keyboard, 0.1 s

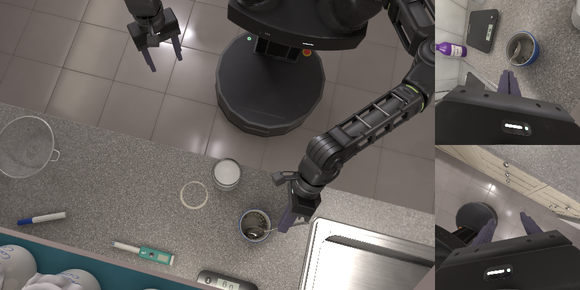R -138 809 416, 7 98 -16, -90 0 -43, 66. L 176 890 -20, -23 76 -61, 12 64 76, 2. Camera 968, 0 98 22, 100 0 0

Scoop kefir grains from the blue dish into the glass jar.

L> w4 q3 x2
